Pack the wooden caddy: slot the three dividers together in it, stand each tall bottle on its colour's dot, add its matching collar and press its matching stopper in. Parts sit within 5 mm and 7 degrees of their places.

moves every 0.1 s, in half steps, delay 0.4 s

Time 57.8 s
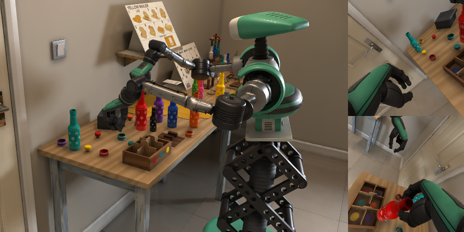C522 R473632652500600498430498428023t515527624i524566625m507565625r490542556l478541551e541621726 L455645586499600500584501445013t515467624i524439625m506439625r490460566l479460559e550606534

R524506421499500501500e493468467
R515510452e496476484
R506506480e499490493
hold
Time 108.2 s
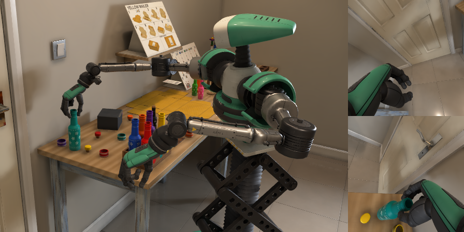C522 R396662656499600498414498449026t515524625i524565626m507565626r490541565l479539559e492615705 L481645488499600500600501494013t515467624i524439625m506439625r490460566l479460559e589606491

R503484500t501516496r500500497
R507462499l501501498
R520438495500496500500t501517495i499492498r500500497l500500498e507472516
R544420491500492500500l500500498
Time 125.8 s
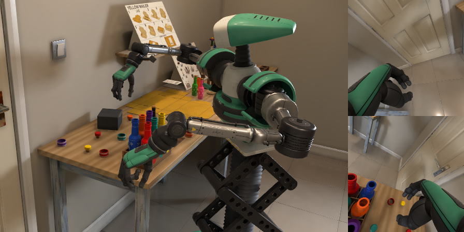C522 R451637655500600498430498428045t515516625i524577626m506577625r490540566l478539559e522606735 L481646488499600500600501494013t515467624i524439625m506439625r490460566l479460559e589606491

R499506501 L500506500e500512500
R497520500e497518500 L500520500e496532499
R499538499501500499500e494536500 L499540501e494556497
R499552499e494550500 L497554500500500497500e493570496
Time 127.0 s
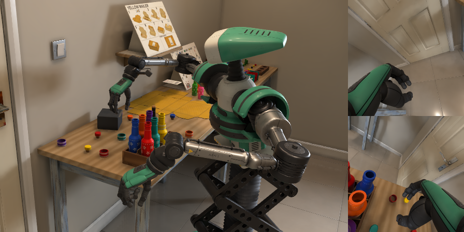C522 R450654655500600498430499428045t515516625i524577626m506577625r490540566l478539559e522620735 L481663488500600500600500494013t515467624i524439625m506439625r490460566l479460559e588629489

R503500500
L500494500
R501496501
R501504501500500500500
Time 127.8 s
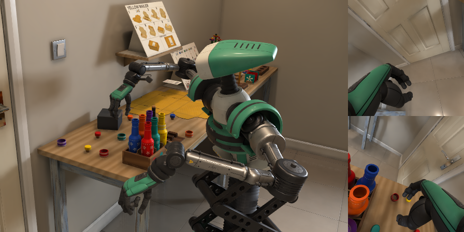C522 R450659655499600498430498428045t515516625i524577626m506577625r490540566l478539559e523624735 L482667488499600500600501494013t515467624i524439625m506439625r490460566l479460559e588638489

hold
R501500499e493514501
Re494512500
hold
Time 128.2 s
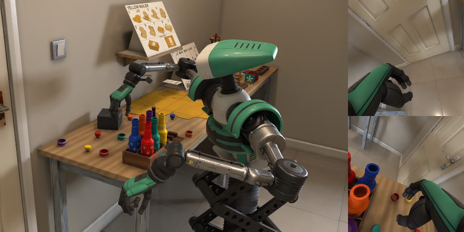C522 R450660655500600498430498428045t515516625i524577626m506577625r490540566l478539559e523624735 L481668488499600500600501494013t515467624i524439625m506439625r490460566l479460559e588638489

Re496508501
hold
hold
Re499502501
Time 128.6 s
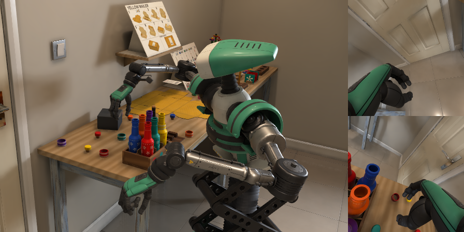C522 R450660655499600498430498428045t515516625i524577626m506577625r490540566l478539559e522627735 L481668488499600500600501494013t515467624i524439625m506439625r490460566l479460559e588638489

R500500500501500501500e497504500
Re497504500
Re499502501
Re499502501
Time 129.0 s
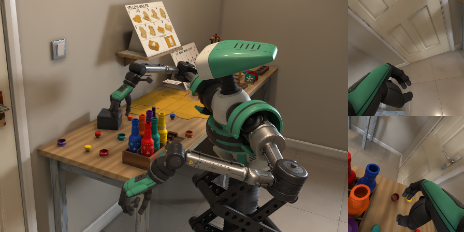C522 R450660655499600498430498428045t515516625i524577626m506577625r490540566l478539559e522628735 L481668488499600500600501494013t515467624i524439625m506439625r490460566l479460559e588639489

R501500501e499502501
Re499502501
Re499502501
Re496502499
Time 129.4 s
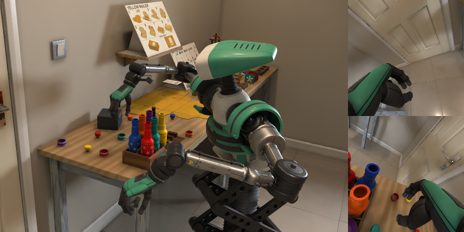C522 R450660655499600499430498428045t515516625i524577626m506577625r490540566l478539559e522629735 L481668488499600500600501494013t515467624i524439625m506439625r490460566l479460559e588639489

Re497500500
R500498500e499500501
Re499500501
Re499502501
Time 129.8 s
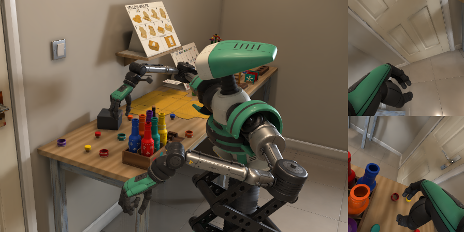C522 R450660655499600498430498428045t515516625i524577626m506577625r490540566l478539559e522629735 L482668488499600500600501494013t515467624i524439625m506439625r490460566l479460559e588639489

Re499502501
Re499500501
Re499500501
Re499500501
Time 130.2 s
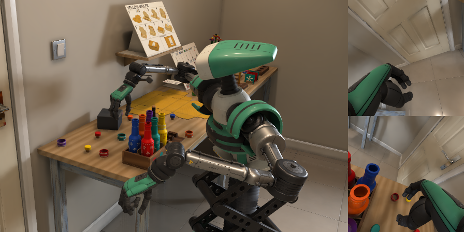C522 R450660655499600498430498428045t515516625i524577626m506577625r490540566l478539559e522630735 L482668488499600500600501494013t515467624i524439625m506439625r490460566l479460559e588639489

Re499502501
hold
hold
R479508504500502500500 L500478500
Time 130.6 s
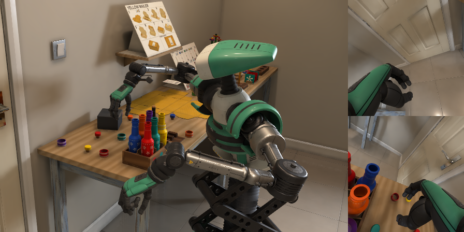C522 R450660655499600498430498428045t515516625i524577626m506577625r490540566l478539559e522630735 L482668488499600500600501494013t515467624i524439625m506439625r490460566l479460559e588639489

R452518508500504500500t500495500i500505500m500505500 L500458500499500499500
R416532512501508499500 L500448500
R395542513500512500500 L499456501
R380548514500522500500 L500472500
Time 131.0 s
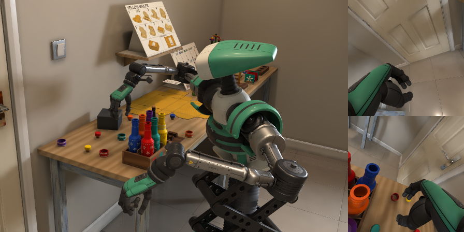C522 R450660655499600498430498428045t515516625i524577626m506577625r490540566l478539559e521630735 L482668488499600500600501494013t515467624i524439625m506439625r490460566l479460559e588639489

R372550515501532501500
R370550515501540501500
R371552514500542503500e434516447
R372552515500542503500e432514438
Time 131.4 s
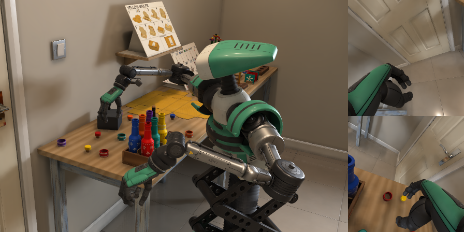C522 R433666658500600498426499433055t515512625i524581626m506582625r490540566l478539559e510632730 L481659488499600499600500494013t515467624i524439625m506439625r490460566l479460559e584639488

R372552515500536503500e430512428
R378554515501528501500e436520420
R390552513501520504500e440520416
R418550510500512503500
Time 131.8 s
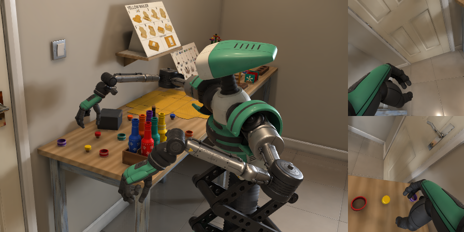C522 R407677661500600498411499455055t515512625i524582626m506582625r490540566l478539559e496636719 L482658488500600499600500494013t515467624i524439625m506439625r490460566l479460559e584639488

R443538508500506503500
R470520504 L501498501
hold
R499500501
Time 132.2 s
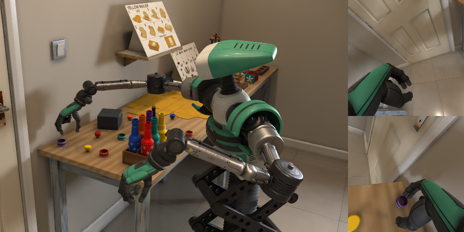C522 R384688664501600498404500471055t515512625i524582626m506582625r490540566l478539559e483639702 L481658487500600499600500494013t515467624i524439625m506439625r490460566l479460559e584639488

hold
hold
R500510500t500506500i500495500m500495500
R503520500
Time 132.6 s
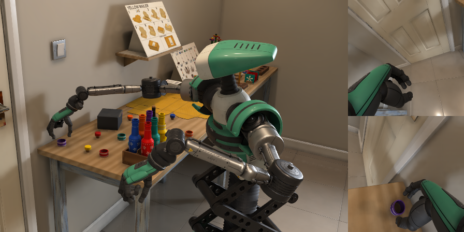C522 R378692664500600498404499473055t515512625i524582626m506582625r490540566l478539559e481641698 L482658488500600499600500494013t515467624i524439625m506439625r490460566l479460559e584639488

R503530500501500501500t500506500m500495500
R500530500t500504500i500494500m500495500
R500526500t500504500i500493500m500495500
R500516500t500504500i500493500m500495500
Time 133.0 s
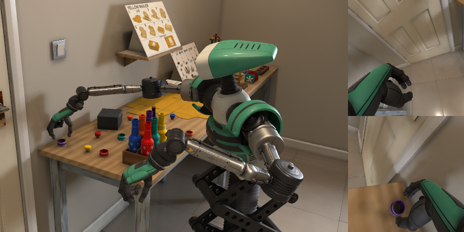C522 R378694664500600498404499473050t515514625i524579626m506580625r490540566l478539559e482641698 L482658488500600499600500494013t515467624i524439625m506439625r490460566l479460559e584639488

R500508500t500505500i500493500m500495500
Rt500500499i500498499m500495500
Rm500495500
Rt500506499i500495499m500499499
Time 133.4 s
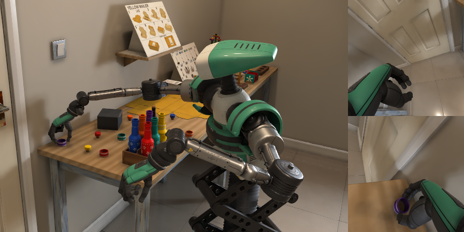C522 R378699665499600498404499473038t515520625i524572626m506573625r490540566l478539559e482643698 L482658488500600499600500494013t515467624i524439625m506439625r490460566l479460559e584639488

Rt501514498i499492499m500498499r500501498l501500498
Rt501517498i499492499m500497499r500500497
Ri499492498m500496498l501501497
R503490497i499491498m500495498r500500497
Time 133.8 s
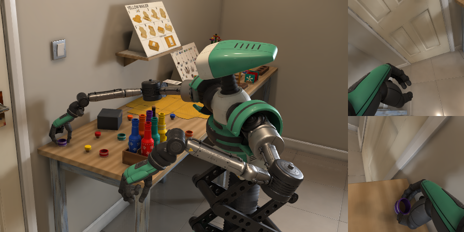C522 R378700665499600498404498473036t515519624i524570625m506569626r490540566l478539559e482644698 L482658488500600499600500494013t515467624i524439625m506439625r490460566l479460559e584639488

R507474496t502514497m500494498r500500497l501500498
R521454490l500500498
R543438484t502515497i498490498r500500497l500500498
R565426475l500500498
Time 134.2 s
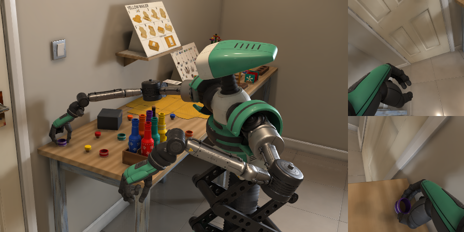C522 R378700665499600498404498473033t514522625i524569626m506570625r490540563l479539557e482644698 L482658488500600499600500494013t515467624i524439625m506439625r490460566l479460559e584639488

R582420470t502517496i498489497m500493498r500501497l500501498
R591416467t503518496i499488497l500501498e539468557
R594416467r500501498l500501498e536466549
R598418469
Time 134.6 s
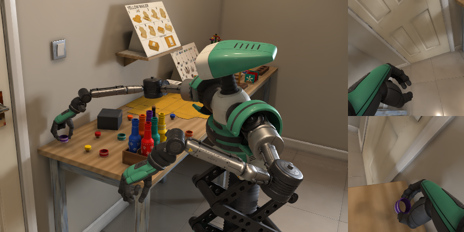C522 R384690662499600499404498473033t515522625i524569626m506570625r490540560l479540554e486640706 L481658488500600499600500494013t515467624i524439625m506439625r490460566l479460559e584639488

R601422472i498489497r500501499l500501499
R599426473
R594430476
R581442480r500501499
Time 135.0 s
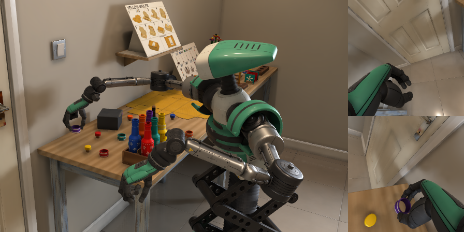C522 R400676656498600499404498473032t515522625i524569626m506569625r490541557l478541552e492635714 L482658488500600499600500494013t515467624i524439625m506439625r490460566l479460559e584639488

R564458485
R541474491
hold
hold
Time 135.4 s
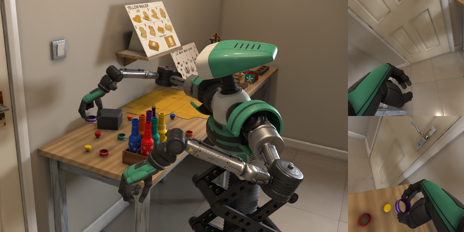C522 R422659650498600499404498472032t515522625i524569626m506569625r490542556l478542551e499631722 L482658488500600499600500494013t515467624i524439625m506439625r490460566l479460559e584639488

hold
hold
B500500499
B496501490
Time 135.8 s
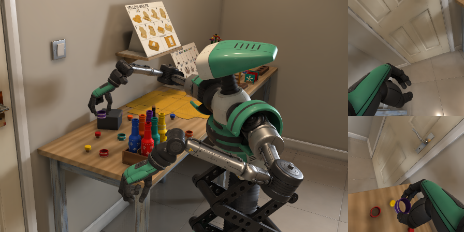C522 R429655648499600499404499472032t515522625i524569626m506569625r490542556l478542551e500630723 L482658488500600499600500494013t515467624i524439625m506439625r490460566l479460559e584639488

B489503474
B481505455
B475506441
B472507433
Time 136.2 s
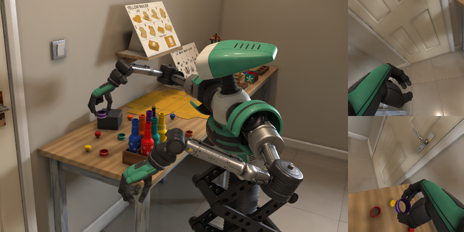C522 R429655649499600499404499473032t515522625i524569626m506569625r490542556l478542551e501630723 L481658488500600499600500494013t515467624i524439625m506439625r490460566l479460559e584639489

B472507433
B475507440
B480505453
B488503470
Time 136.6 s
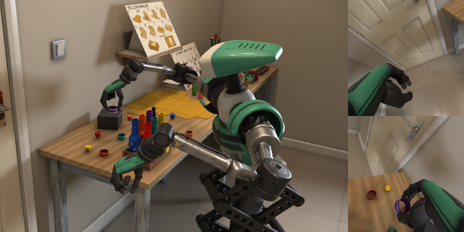C522 R445655673499600499401499488032t515522625i524569626m506569625r490542556l478542551e527630735 L472658506499600499598500479013t515467624i524439625m506439625r490460566l479460559e573639490

hold
hold
R496502499
hold
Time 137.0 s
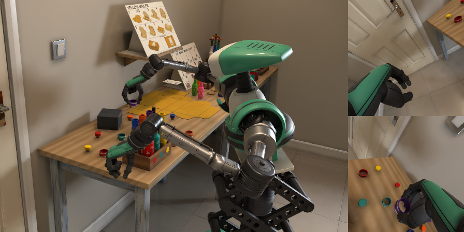C522 R462655692499600499400499501032t515522625i524569626m506569625r490542556l478542551e552630742 L466658523499600499594501465013t515467624i524439625m506439625r490460566l479460559e564639493

hold
hold
hold
hold
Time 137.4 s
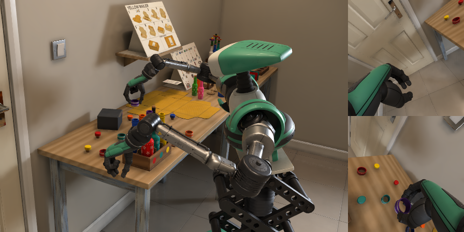C522 R462655692499600499400499502032t515522625i524569626m506569625r490542556l478542551e552630742 L465658523500600500594500465013t515467624i524439625m506439625r490460566l479460559e564639494

R507486487
R517474472500496500500
R530468448500490500500
R541470427497482500500
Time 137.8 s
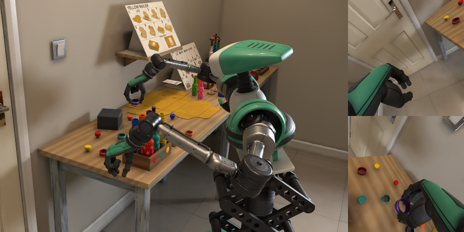C522 R462655692499600499400499502032t515522625i524569626m506569625r490542556l478542551e552630742 L465658523499600500594500465013t515467624i524439625m506439625r490460566l479460559e564639494

R549474410496472499500
R555478402494466500500
R554482406496468499500
R549486413496476499500e476488487
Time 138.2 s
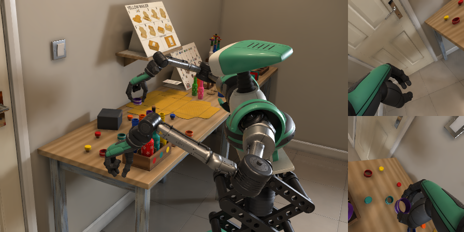C522 R467650683499600498400499495032t515522625i524569626m506569625r490542556l478542551e550629741 L465658523499600500594500465013t515467624i524439625m506439625r490460566l479460559e564639494

R538490433497486500500
R528492451
R516496476
R506498492499500499500
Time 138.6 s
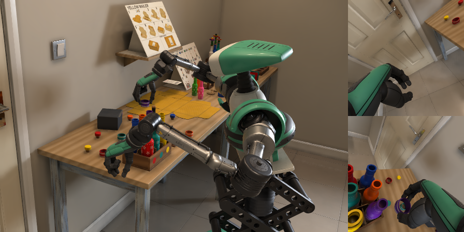C522 R478646664500600496403499475032t515522625i524569626m506569625r490542556l478542551e546627739 L465658523499600500594500465013t515467624i524439625m506439625r490460566l479460559e564639494

hold
hold
R500512500
R500524500
